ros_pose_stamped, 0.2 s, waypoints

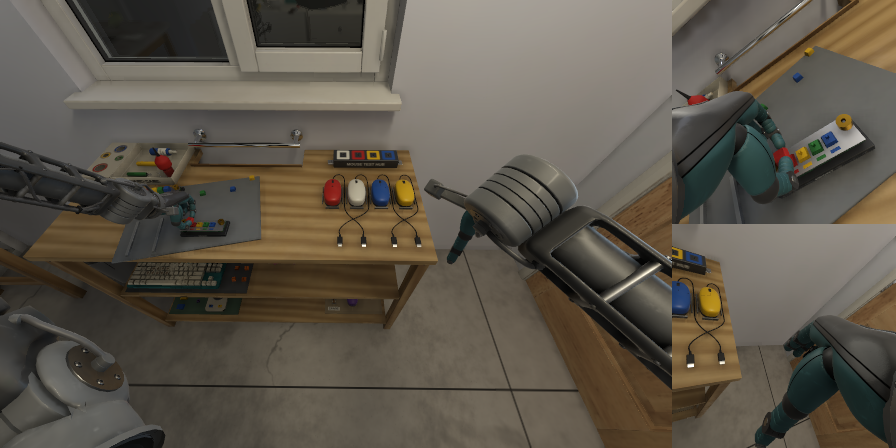R 578 39 236, 0 0 -100, 100 0 0, 96, tips 15 -12 123, 21 106 124, 4 106 125, -13 107 122. L 280 663 47, -1 -2 -100, -74 -67 2, 5, tips 18 -32 107, 18 -59 108, 7 -45 63, -10 -43 56. Camera 216 49 626, 46 40 -80, 66 -76 0
right_pose: {position: {x: 0.5779, y: 0.0393, z: 0.2358}, orientation: {x: -0.707, y: -0.707, z: 0.000, w: 0.000}}
right_gripper: {position: 0.0960}
right_thumb: {thumb_x: 0.0149, thumb_y: -0.0120, thumb_z: 0.1231}
right_index: {index_x: 0.0211, index_y: 0.1056, index_z: 0.1242}
right_middle: {middle_x: 0.0039, middle_y: 0.1063, middle_z: 0.1253}
right_ring: {ring_x: -0.0125, ring_y: 0.1067, ring_z: 0.1216}
left_pose: {position: {x: 0.2805, y: 0.6626, z: 0.0468}, orientation: {x: 0.914, y: -0.406, z: 0.001, w: 0.010}}
left_gripper: {position: 0.0051}
left_thumb: {thumb_x: 0.0183, thumb_y: -0.0319, thumb_z: 0.1070}
left_index: {index_x: 0.0181, index_y: -0.0593, index_z: 0.1082}
left_middle: {middle_x: 0.0068, middle_y: -0.0447, middle_z: 0.0632}
left_ring: {ring_x: -0.0100, ring_y: -0.0428, ring_z: 0.0555}

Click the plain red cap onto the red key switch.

right_pose: {position: {x: 0.5782, y: 0.0393, z: 0.2360}, orientation: {x: -0.707, y: -0.707, z: 0.000, w: 0.000}}
left_pose: {position: {x: 0.2805, y: 0.6641, z: 0.0438}, orientation: {x: 0.911, y: -0.409, z: -0.016, w: 0.036}}
left_gripper: {position: 0.0000}
left_thumb: {thumb_x: 0.0181, thumb_y: -0.0365, thumb_z: 0.1046}
left_index: {index_x: 0.0192, index_y: -0.0533, index_z: 0.1052}
left_middle: {middle_x: 0.0068, middle_y: -0.0448, middle_z: 0.0632}
left_ring: {ring_x: -0.0099, ring_y: -0.0428, ring_z: 0.0555}
